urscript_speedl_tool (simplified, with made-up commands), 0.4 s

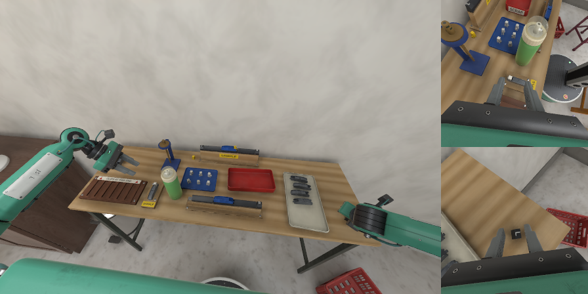R 521 640 268, 44 81 39, 68 -2 -74, 38. L -350 513 408, 64 77 4, 6 0 -100, 38. Base. Camera 680, 0 70 72, 100 0 0

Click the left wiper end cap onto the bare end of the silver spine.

right: speedl(in_tool([-0.020, 0.000, 0.052, 0.00, 0.00, 0.00]), a=5)
right: rq_move(168)
left: speedl(in_tool([0.000, 0.001, -0.001, 0.00, 0.00, 0.00]), a=5)
left: rq_move(167)
set_base([0.000, 0.000, 0.000])
